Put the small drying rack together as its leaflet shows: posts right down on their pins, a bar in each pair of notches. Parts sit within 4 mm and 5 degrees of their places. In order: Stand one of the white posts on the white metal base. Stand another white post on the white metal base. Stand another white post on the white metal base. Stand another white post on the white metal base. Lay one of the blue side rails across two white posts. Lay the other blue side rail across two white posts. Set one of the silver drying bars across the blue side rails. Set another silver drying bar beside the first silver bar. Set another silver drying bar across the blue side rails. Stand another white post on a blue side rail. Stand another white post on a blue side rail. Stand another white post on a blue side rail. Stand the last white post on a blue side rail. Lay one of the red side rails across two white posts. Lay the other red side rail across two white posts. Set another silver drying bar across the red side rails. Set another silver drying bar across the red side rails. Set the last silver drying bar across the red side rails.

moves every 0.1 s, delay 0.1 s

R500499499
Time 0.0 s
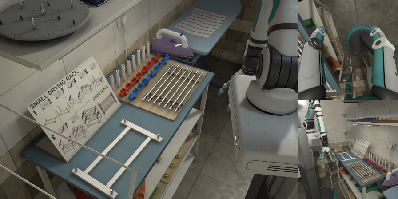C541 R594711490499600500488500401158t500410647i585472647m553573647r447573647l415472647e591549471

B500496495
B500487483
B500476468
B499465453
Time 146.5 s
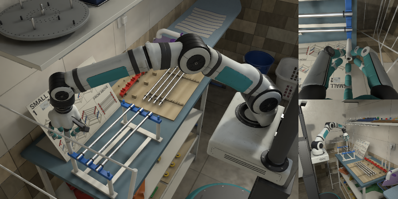C541 R419698432484598514401484498032t500476647i523492647m514520646r486520646l477493647e529620443

R528481528501504502500
R535482534501505503500
R538483537501505503500
R538485539502505503500
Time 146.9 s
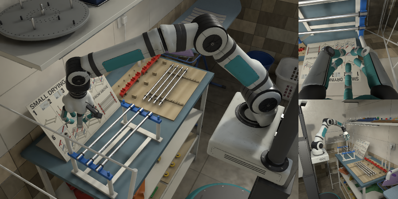C541 R433690446481597516402480505032t500476647i523492647m514520646r486520646l477493647e543604449

R536487540502505503500
R534491543501505502500
R531494546501505501500
R527498548501505501500
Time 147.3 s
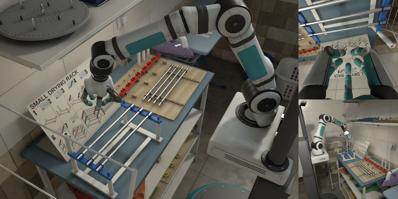C541 R447686465478596520404476511032t500476647i523492647m514520646r486520646l477493647e558595455

R524501549501505501500
R521504550501505501500
R518507551501505501500
R515510552500505500500
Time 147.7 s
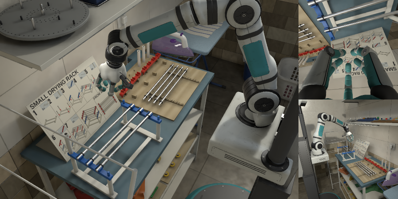C541 R456689487478595522405474518032t500476647i523492647m514520646r486520646l477493647e564592460

R513511553500504500500
R511513553501504500500
R509514552501504500500
R508514551501504500500
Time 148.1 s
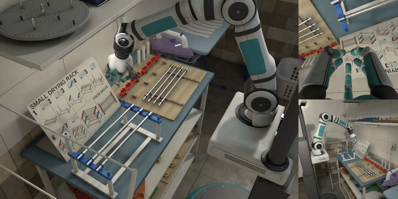C541 R460695510480595523406474524032t500476647i523492647m514520646r486520646l477493647e562594467

R509514552501504500500
R509514552501504500500
R509514552501504500500
R509513552501504500500
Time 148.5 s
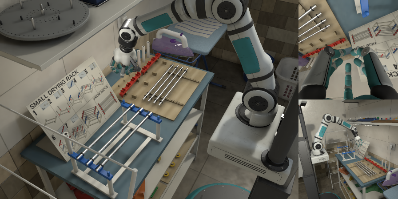C541 R464701533482595525408475530032t500476647i523492647m514520646r486520646l477493647e558598476

R509513553500504500500
R509513553500503501500
R510513552501503501500
R510513552501504500500
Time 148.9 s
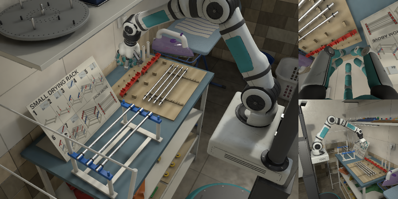C541 R468708556483595526410474534032t500476647i523492647m514520646r486520646l477493647e554604487

R510512552501504500500
R510512552501504500500
R510512552501504500500
R510512552501504500500
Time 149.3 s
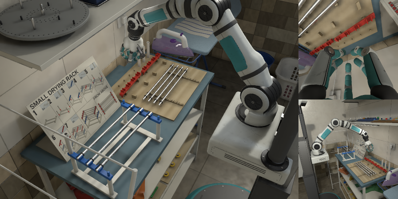C541 R472714579485595527412475540032t500476647i523492647m514520646r486520646l477493647e550613499

R510512552501504501500
R510512552501504501500
R510513551501504500500
R509513549501504500500
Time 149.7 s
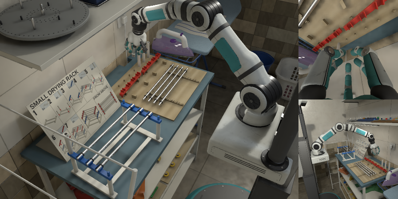C541 R476720603487595528414475545032t500476647i523492647m514520646r486520646l477493647e548627512

R508513545501503500500
R507513534501502500500
R506512523501502501500
R503506511
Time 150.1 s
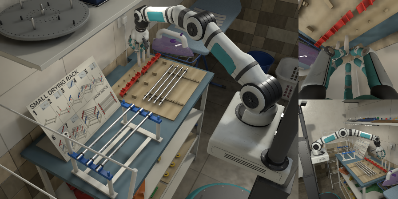C541 R479726619488595529416474548032t500476647i523492647m514520646r486520646l477493647e547642521

hold
hold
hold
hold
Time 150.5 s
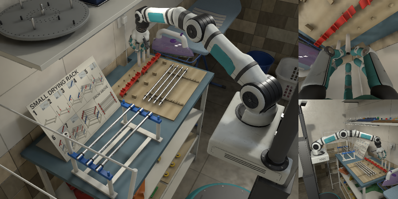C541 R479726619487595530416474548032t500476647i523492647m514520646r486520646l477493647e547643522

hold
hold
R500498498
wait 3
R501509501
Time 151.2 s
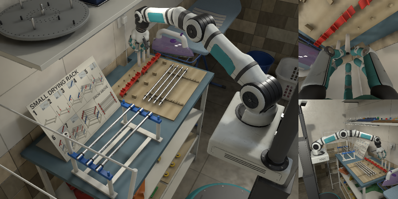C541 R478726619487595530416474548032t500476647i523492647m514520646r486520646l477493647e547643522

R501518501
R501524501501499499500
R501524500t500502500i499501500m499499500r500499500l503501500
R501520499500500500500t500505500i496502500m497496500r502496500l506502500
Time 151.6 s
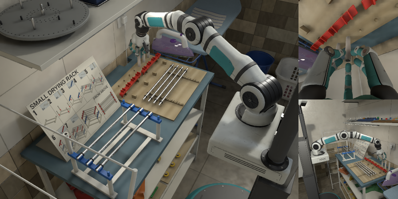C541 R478736620488595530416474547032t500476647i523492647m514519646r486520646l477493647e546648523

R501514498t500505500i495502500
R501507499t500505500m497496500r503496500l506502499
Rt500505500i495502500m497496500r503496500l506502499
Rt500505500i495502500m497496500r503496500l506502500
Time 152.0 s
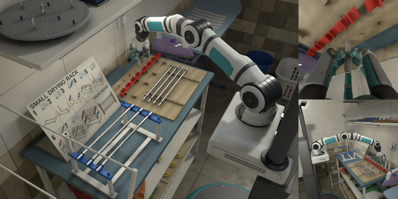C541 R478740620488595530416474548021t500482647i518494647m511515647r488515647l484495647e545650524

R501498499t500505500i495502500m497496500r503496500l505501500
Rt500505500i495501500m497496500r503496500l505501500
Rt500502499i498500499m498498499r502498499l503501499
R501498499t500508495i489503493m493490493r507491493l511503493
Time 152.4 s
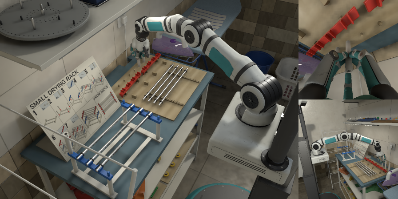C541 R478740620488595530416474548016t500485648i515495648m510513648r490514648l487496648e545650524

R501492499t500514491i481506487m488483486r512484487l520506486
R501485499t500518489i476508484m485480483r514480484l524508483
R501480496i478508485l523507484
R500478491t500516490r514483486
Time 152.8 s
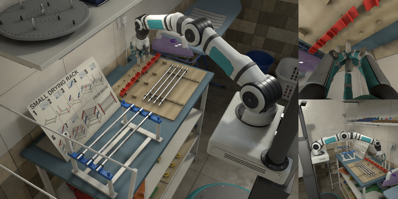C541 R479735619488595530416474548012t500487646i513495646m509512646r491511645l488497646e546647523

R499477474
R498478457500499500500l523506484
R497479449499499500500
R497482447
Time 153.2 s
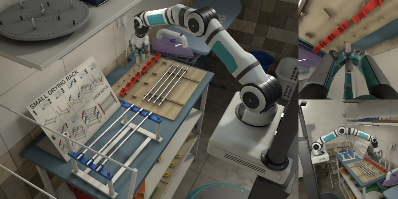C541 R477726604487595530416474547012t500487646i513495646m509512646r491511645l488497646e548628513

R497484447499499499500
R497484447
R497484447498499499500
R497485447
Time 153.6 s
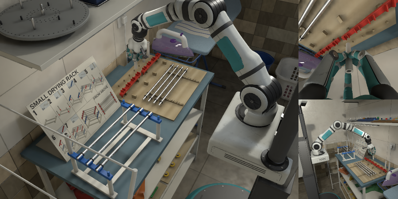C541 R476719580488595529415475546012t500487646i513495646m509512646r491511645l488497646e550614500

R497486447498499499500i479509485l523505484
R497486447
R497486448499499500500
R496486447498499500500
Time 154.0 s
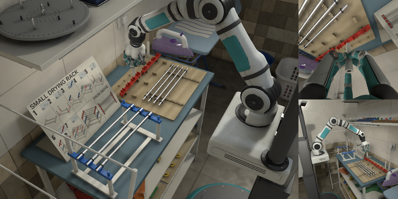C541 R474713557488595527414476545012t500487646i513495646m509512646r491511645l488497646e554604487

R496486447498499499500
R497487448
R497488448499499499500
R496488447498498500500i479510485r513484487l523505484
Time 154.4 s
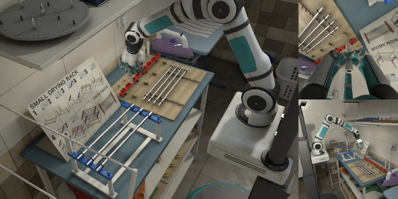C541 R471708533488596526413477544012t500487646i513495646m509512646r491511645l488497646e558598476

R496489447
R497489447498499499500
R496489447
R496490448
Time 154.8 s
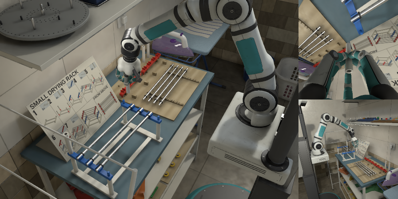C541 R469703509489596524412479543012t500487646i513496646m509512646r491511645l488497646e562594467

R496491450498499500500
R497492452
R497493451498499499500
R496493448
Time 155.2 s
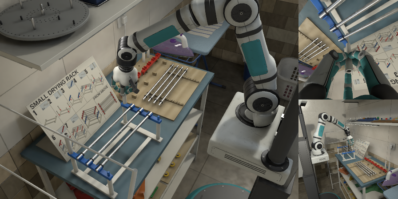C541 R467700487489597522412480542012t500487646i513496646m509512646r491511645l488497646e564592461

R495494447499499500500
R496495447499498500500
R496495447498498500500
R495496446498499500500r514485487l523504484
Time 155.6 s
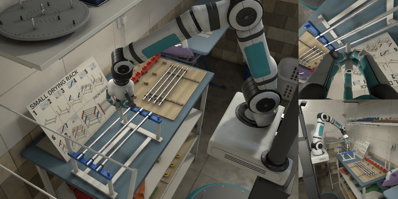C541 R464698463489597521411481541012t500487646i513496646m509512646r491511645l488497646e563593454

R495497446498499499500
R495498447
R495499447498499500500
R496500446498499500500
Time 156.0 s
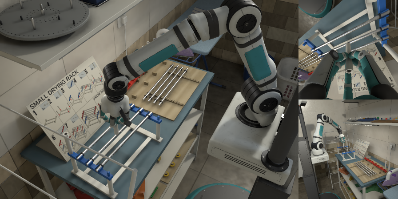C541 R461698439489598519410482540012t500487646i514496646m509512646r491511645l489496646e559595447

R496500447
R495500447498499499500
R495501449
R496502453499499500500
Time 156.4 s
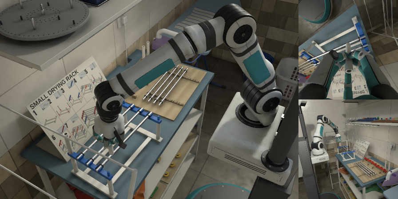C541 R458698416491598518409484539012t500487646i514496646m509512646r491511645l489496646e553599439

R497504463499499500500
R498505475
R500503488i479510485r514486488
R501500497
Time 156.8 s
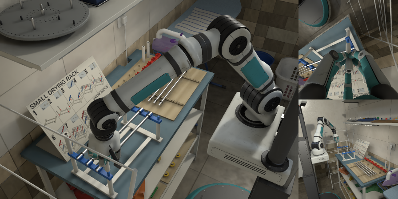C541 R457701404491598517409485539012t500487646i514496646m509512646r491511645l489496646e550603434

hold
hold
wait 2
R502499501
hold
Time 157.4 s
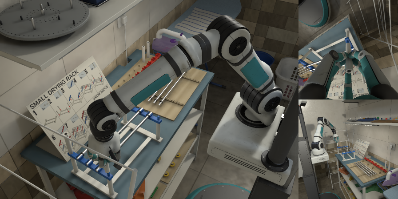C541 R457701403491598517409485539012t500487646i514496646m509512646r491511645l489496646e550603434

R502499501
hold
hold
R503502503498500502500
R504505505498500503500
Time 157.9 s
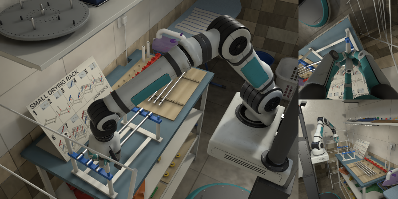C541 R457701404489598516409484539012t500487646i514496646m509512646r491511645l489496646e551602434

R504505505
R502505502
R501506500m486480484r514487489l522505485
R501508500
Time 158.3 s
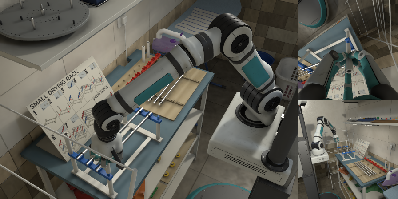C541 R458704405488598515410483539012t500487646i514496646m509512646r491511645l489496646e551602435

R501508501
R502508501
R502508501
R502507500
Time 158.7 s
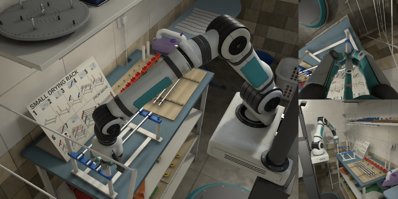C541 R458708405488598515409483539012t500487646i514496646m509512646r491512646l489497646e549603434

hold
R501501501
R501501501
hold
Rt500512492i484508489m489484488r511490492l517503489
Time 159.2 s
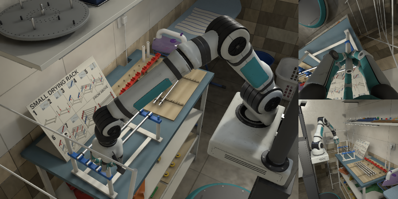C541 R458709405488598515410483539013t500486646i514495646m510512647r491512646l488497646e549603434

Rt500504498i494503497m496494497r504496498l506501497
R501500501t500499500i501500500m500500501r499500500l499500500
Rm500501500
Rt500499500r500501500
Ri500500499m500500499l500499500
Rt500497500i503499500m502502499r499503500l498499500
Rt500492500i507498500m504505499r496507500l492497500
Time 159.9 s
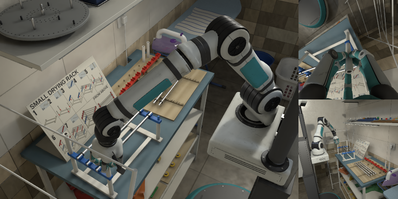C541 R458709405488598515410483539017t500485646i516495646m511514647r490513646l486496647e549603434

R501498501t500490500i510497500m505507499r495508500l489496500
Rt500493500i506498500m503505500r496505500l492497500
R502497500t500497500m501502500r499502500
R502492500
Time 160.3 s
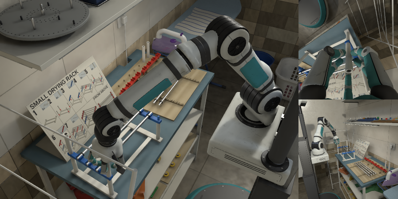C541 R458709405488598515410483539033t500476646i523492646m514520646r485520646l477493646e549603434

R501486500i499500500m500500501
R501483501
R502482501
R502481501
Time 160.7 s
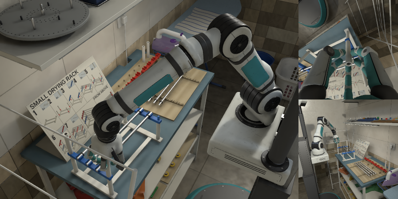C541 R458702405488598515410483539033t500475646i523493646m515520647r486520646l477493646e551601435

R502480503
R502476511
R503471520500500501500
R505464528
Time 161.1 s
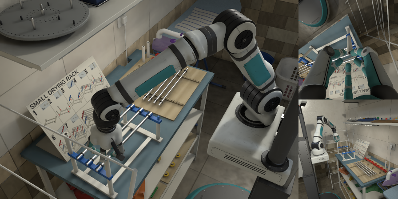C541 R458692409487598515410482539033t500475646i523493646m515520647r486520646l477493646e556598438

R507460533501500502500
R507459535
R507462537502501501500
R506468542502501501500
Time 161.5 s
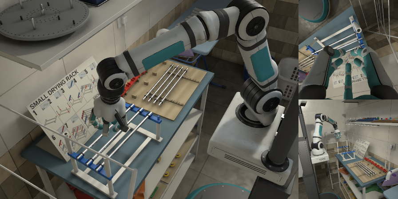C541 R461675425485598516410480539033t500475646i523493646m515520647r486520646l477493646e565592445

R507475546502501501500
R508483550502501501500
R508490552
R508497553502500501500
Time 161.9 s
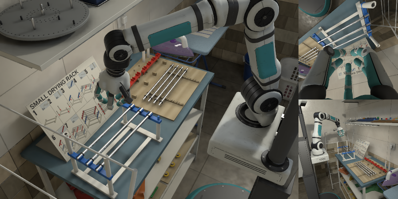C541 R463667446484597518411478539033t500475646i523493646m515520647r486520646l477493646e573589452

R508502553503500501500
R508507553503501501500
R508510553502501501500
R508512552502500501500
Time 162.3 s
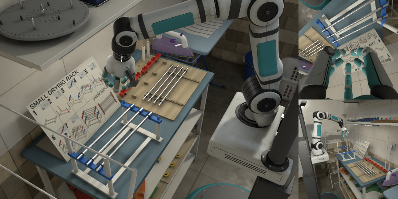C541 R466670470483596521411475539033t500475646i523493646m515520647r486520646l477493646e577588456

R508513551502500501500
R508516550502500501500
R508517550503500501500
R508517550503501501500
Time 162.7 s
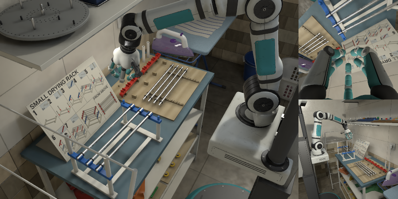C541 R469677492481595524412473538033t500475646i523493646m515520647r486520646l477493646e577588460

R508517550
R507517550502500501500
R507518550503500501500
R508517550
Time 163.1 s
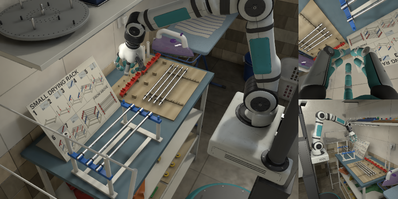C541 R472685514481594526412471538033t500475646i523493646m515520647r486520646l477493646e573589465

R508517550502501500500
R507516551502501501500
R507516551502500501500
R508516551503500501500
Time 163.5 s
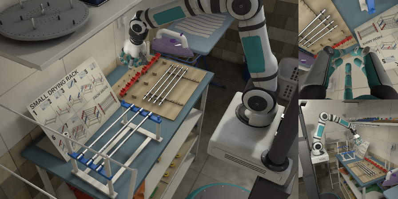C541 R474693537480594528412470538033t500475646i523493646m515520647r486520646l477493646e568592473

R508516550
R507516550502500500500
R507515551502500500500
R507515551502501501500
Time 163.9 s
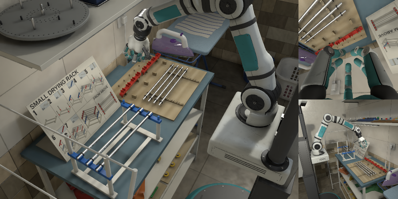C541 R477701559480593531412469537033t500475646i523493646m515520647r486520646l477493646e562598483

R507515550502501501500
R507515550502500501500
R506515550502500501500
R506515550502500501500
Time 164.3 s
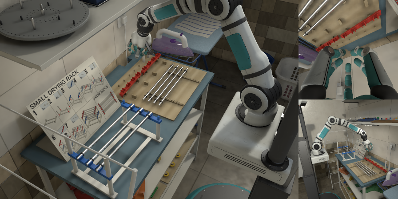C541 R480708582479592533413468537033t500475646i523493646m515520647r486520646l477493646e558606496

R507515550503500500500
R507515550
R506515550502501501500
R506516550502501501500
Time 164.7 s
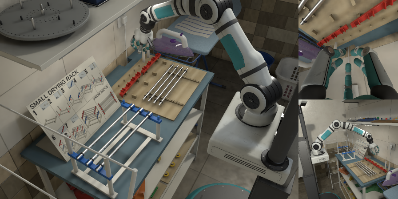C541 R482715604480591535413467537033t500475646i523493646m515520647r486520646l477493646e554618509

R506516549
R506516547502500501500
R506516543503500501500
R504514533
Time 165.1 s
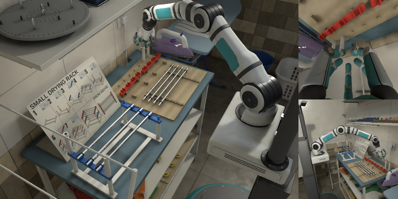C541 R485723625479591537413465536033t500475646i523493646m515520647r486520646l477493646e553635522

R503511522
R502506510
hold
hold
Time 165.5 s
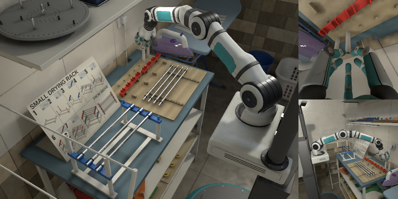C541 R486726632479590537413465536033t500475646i523493646m515520647r486520646l477493646e552642525

hold
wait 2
R500499498
hold
hold
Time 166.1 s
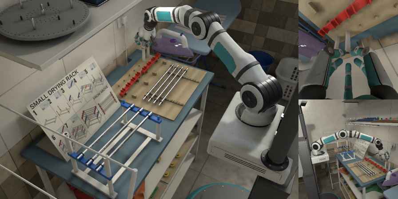C541 R485726631479590538414465536033t500475646i523493646m515520647r486520646l477493646e552642525

hold
R501508499501500500500
R502518500
R501524500
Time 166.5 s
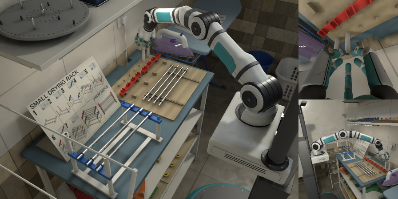C541 R485730631479590538413465535033t500475646i523493646m515520647r486520646l477493646e552644526

R501523500t500501500m499498499l501500500
R501520499t500505500i497501500m497495499r502497500l504501500
R501513499
R501507499t500505500i496501500m497497500r502497500l504501500
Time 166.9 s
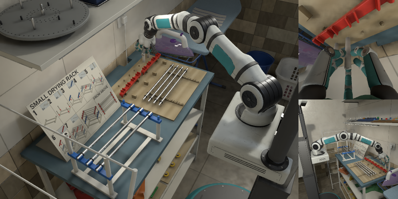C541 R485739632479590538413465535027t500479646i521493646m513517646r487518646l479493646e551648527

Rt500505500i496501500m497497500r502496500l505501500
Rt500505500m497497500r502497500l504501500
Rt500505500i496501500m497496500r502496500l505502500
Rt500505500i496502500r503496500l505502500
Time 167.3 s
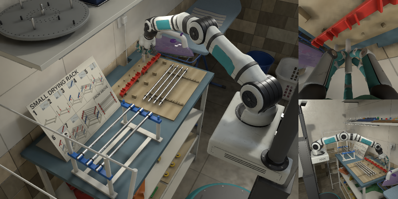C541 R485740632479590538413464535018t500484647i517494646m510514647r489515647l484495647e551649527

Rt500499500m501500500r500500501l505502500
R501498499i496502501r500501500l503501500
R501492499t500499499i498501500m500500499l500500499
R500485498t500509496i492503495m493491495r507490494l510503494
